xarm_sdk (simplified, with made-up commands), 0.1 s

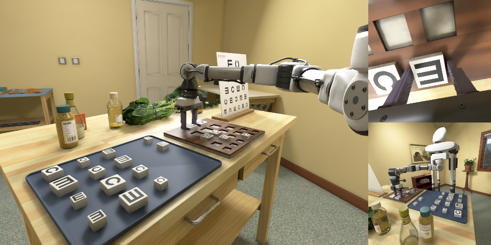R 808 -199 31, 0 0 -100, -1 100 0, 59. Base. Camera 284 430 288, 63 -72 -29, -75 -66 1
arm.set_servo_cartesian([808.1, -199.2, 30.9, -179.9, 0.1, -179.3])
arm.set_gripper_position(455)
base.move(0.0, 0.0, 0.0)

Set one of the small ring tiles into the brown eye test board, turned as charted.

arm.set_servo_cartesian([808.1, -199.2, 36.8, -179.9, 0.1, -179.3])
